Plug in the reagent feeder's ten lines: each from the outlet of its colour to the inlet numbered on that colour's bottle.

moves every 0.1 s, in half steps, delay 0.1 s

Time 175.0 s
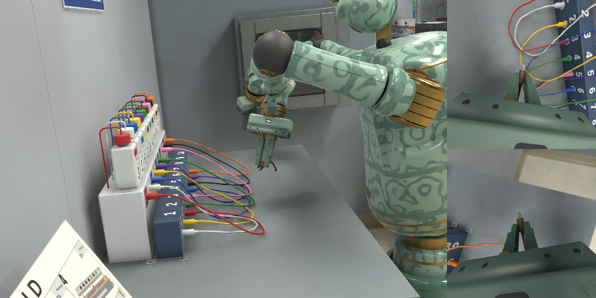C514 R511591684472587541583500556013e583529704 L517591565470590469410484540013e527515515

R487478465500464500500e506488500 L482476545508536510500
R487482463500466500500 L477478547509536511500
R484486460500466500500 L472480548509536511500
R482494460500466500500 L467484551509534511500
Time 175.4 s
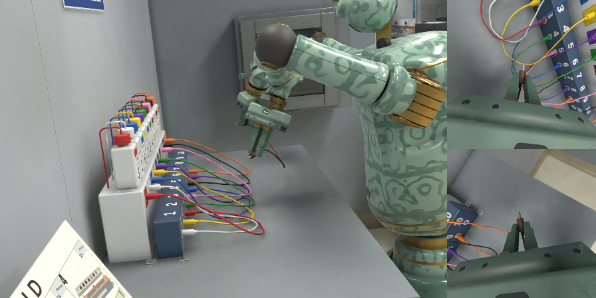C514 R508586676462587533566500575013e584526704 L513586575457589484425474561013e528512516

R478500461500464500500 L462486556510534509500
R475506462500464500500 L453490560510536509500
R471514461498466499500 L444494561509536511500
R466524459498466499500 L433498563509536511500
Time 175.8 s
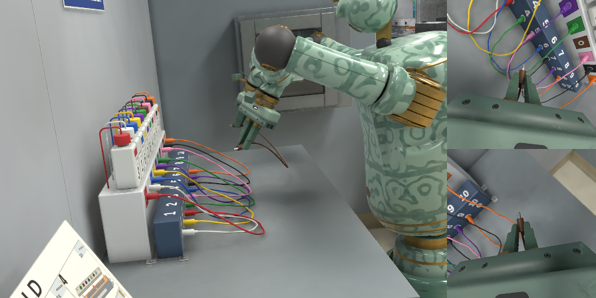C514 R503586668455587522544499590013e581526703 L504583587449586503445465576013e528513517

R459532460499466502500 L423502562509536511500
R450542461499466502500 L410504554509534511500
R444550464500466500500 L403508542509534511500
R436556468500468500500 L398512526509532511500
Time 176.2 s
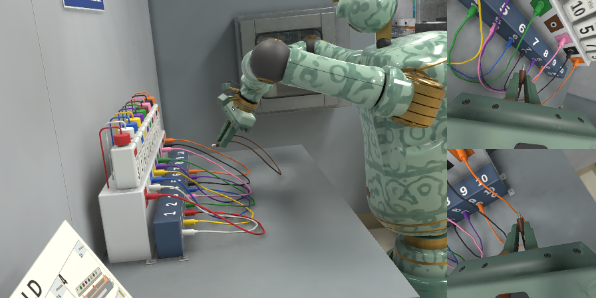C514 R494593659451587510520500598013e574528700 L488583600446581522470457585013e525521518

R431560473499474502500 L394516510508526508500
R434560478499480502500 L401518500507520506500
R439552479499484502500 L414516495505516505500
R451538480499490502500 L435512495503510505500
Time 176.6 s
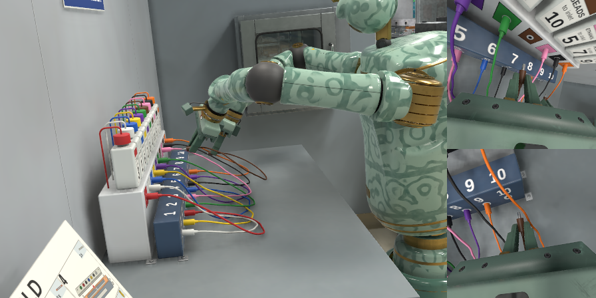C514 R480606653451587500500500600013e562534694 L466586604447577537490451587013e522532517

R465526482 L455508496
R478516488500498500500 L474504497502502501500
R488506492 L486500498
R495502496
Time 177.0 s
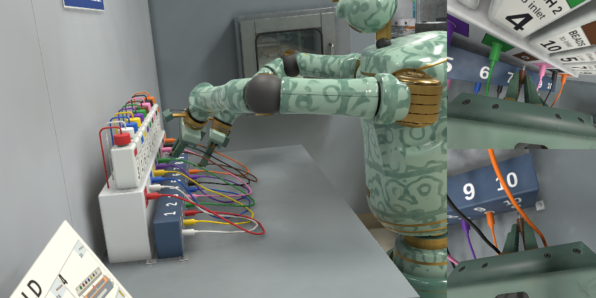C514 R472612650450587497495500600013e555538688 L455588604448575541495450586013e521537520

L500500500
hold
hold
hold
R496498499499500502500 L494500498500502500500
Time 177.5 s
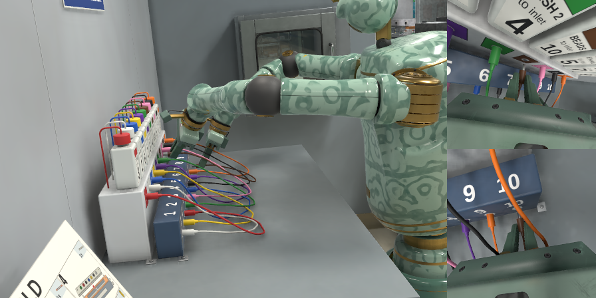C514 R471613649450587497495500600013e554539687 L454589604448575541495450586013e521538520

R490498499 L488500499499504498500
R486500498 L487500501
R488500499 L489498501
R490498497 L490498499
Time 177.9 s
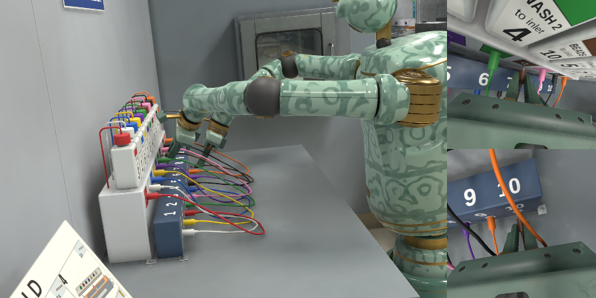C514 R469613649450586497495500600013e553539687 L452589604450576541496450587013e521539521

R490498499 L490500497
R492500500 L492500498
hold
hold
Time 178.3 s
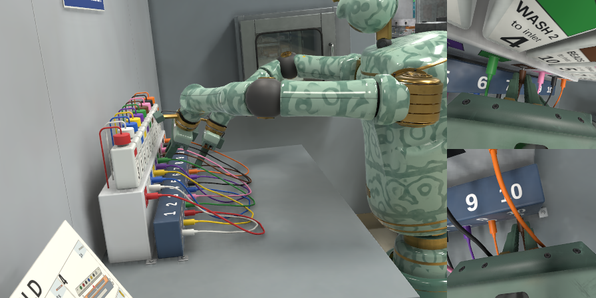C514 R467613649450586497494500600013e552539685 L451589604450576542497450587013e521540523

hold
R494500500499500502500 L492500500499500502500
R485500500 L486502498
R484500500501500502500 L484502498501500502500
R479500500501500504500 L480502499501500504500
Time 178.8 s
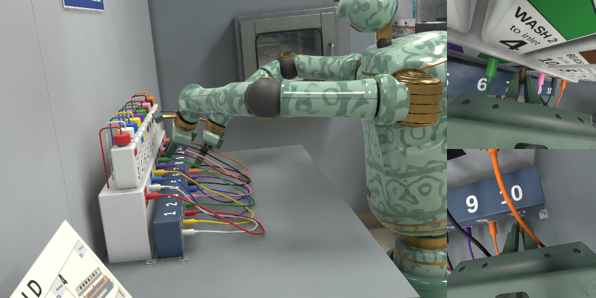C514 R466613649450586497494501600013e552540685 L450589603449576542497450587013e521540523

R477502500 L478502498
R477502500501500504500 L478502498499498504500
R477502500 L476502498
hold
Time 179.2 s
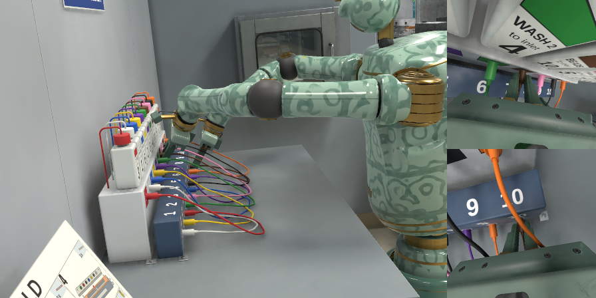C514 R465613649449586497494500600013e551540684 L449589603449575542497450587013e522541525

R477502500498500506500
hold
hold
R485500500501500504500 L485502500
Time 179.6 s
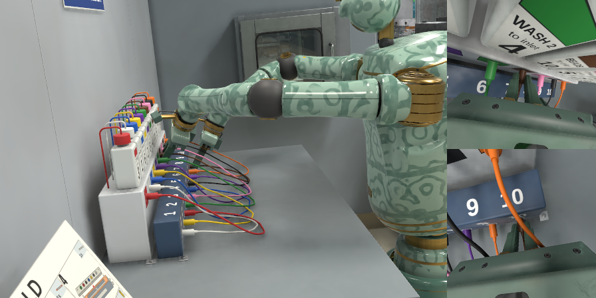C514 R465613649449586497494500600013e551540684 L449589603449575541497450587013e522541525

R494500500499500502500 L492502500501500502500
R498500501 L498500499501500498500
R502500501500500500500 L501500498
L501500498
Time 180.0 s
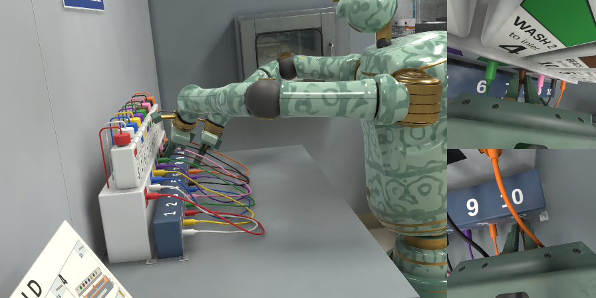C514 R465613649449586497494500600013e551540685 L449589603449576542497450587013e521541524

R500500500500500500513 L501500498500500500513
hold
hold
R502498499
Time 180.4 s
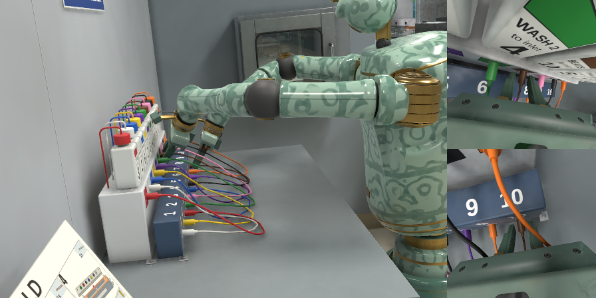C514 R465613649449586497494500600026e551540685 L449589603449576542497450587026e521540523

R504496499 L504496499
R508486500 L510488494
R518472503 L516478488
R531446507e524462519 L527466478
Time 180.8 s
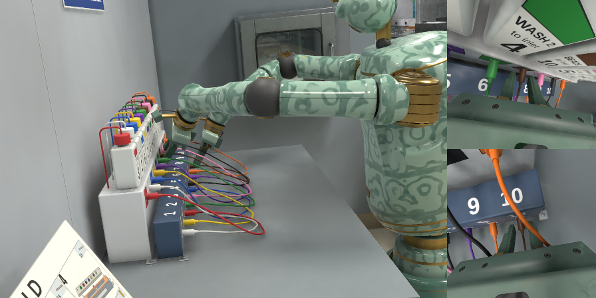C514 R466611649449586497494500600026e552539685 L450587603449576542497450587026e521540522

R544426512 L538458473498500499500
R553414519 L543460470496500499500
R556414524501500498500 L547466471492500500500
R562418525 L563470474488500499500
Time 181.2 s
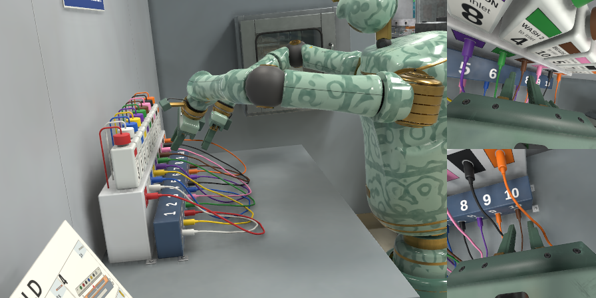C514 R476595652449586497494500600026e560531691 L458580597449576540497452588026e522532513

R565424526 L582470475482498499500
R566430524 L596470476478498498500
R564440524500502500500 L601472480473500499500
R560448523 L600474482473500499500e526438505
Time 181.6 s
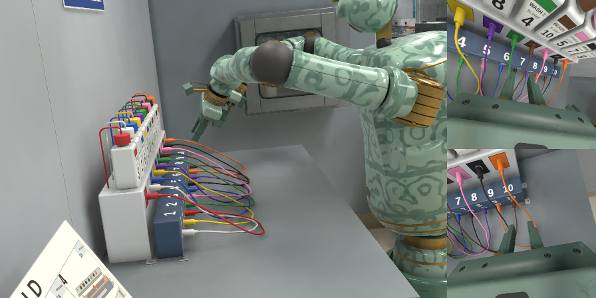C514 R489580657449586497494500600026e574525699 L475573592449581529496464593026e525520507

R558452522 L602474482474498497500e528440512
R559454520501500498500 L604472483472498496500e530442521
R557456518 L604472483471500498500e536438528
R555460517 L602474484473500499500e539440531
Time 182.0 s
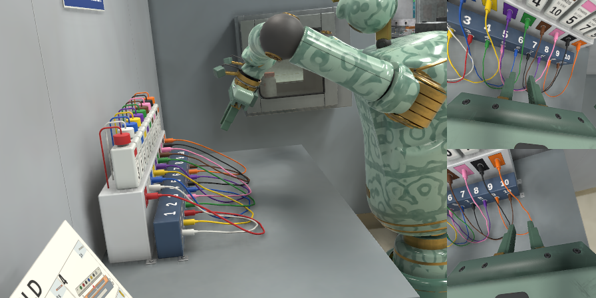C514 R502570662449586497495500600026e587525705 L497567588449585513495483598026e531507509

R550464516 L595476487474500497500e538448535
R538474513501502498500e526520511 L571482490480498497500
R523484506 L545488494488498499500
R512494503 L522496496
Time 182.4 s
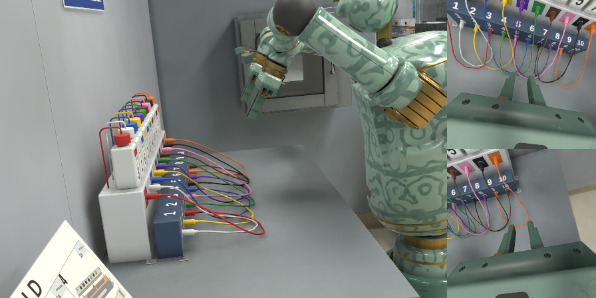C514 R511563665449586498495500600026e595528707 L514563585450586499495498600026e538496515

R504496501 L507498498496500499500
hold
hold
L502500501
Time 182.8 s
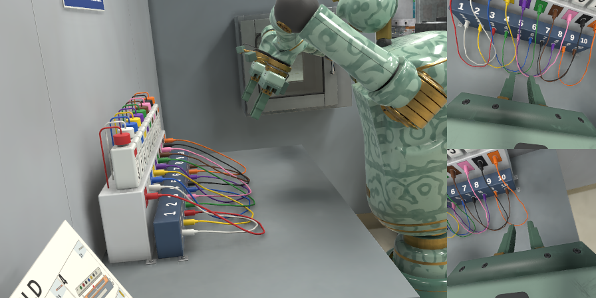C514 R512563665450586498496500600026e596529708 L515562585450587497495500600026e540495517

hold
hold
hold
hold
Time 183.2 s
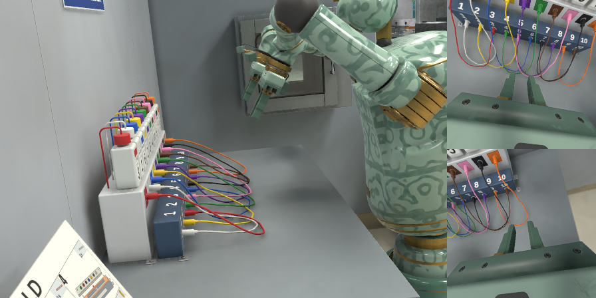C514 R512563665450587498496500600026e596529708 L515563585450587497494500600026e540495517

hold
hold
hold
hold
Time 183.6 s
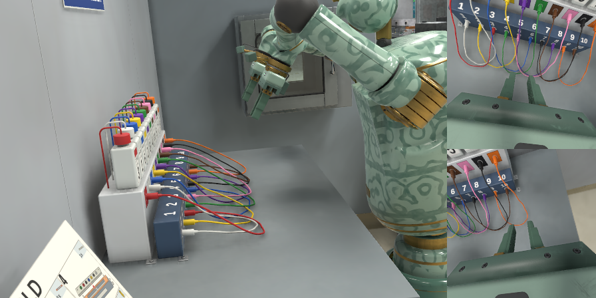C514 R512563665450587498496500600026e596529708 L515563585450587497495500600026e540495517

done
